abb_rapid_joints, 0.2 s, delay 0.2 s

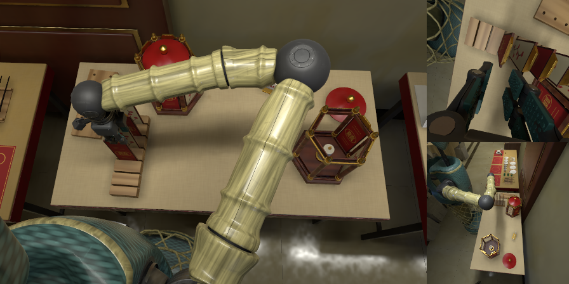R joints 102 19 79 128 94 78 8, 461 105 315, 1 0 -100, 99 16 1, 28. Torso joints 783. Base. Camera 156 -255 1252, 33 8 -94, 19 -98 -1
MoveAbsJ [101.5,18.5,79.2,127.6,94.1,78.2,8.1], vmax, fine, tool0;
g_MoveTo 28.0;
Set_torso [782.9];
Set_base [0.0,0.0,0.0];

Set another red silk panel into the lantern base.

MoveAbsJ [99.1,13.4,77.7,124.4,91.4,76.6,13.6], vmax, fine, tool0;
Set_torso [783.8];
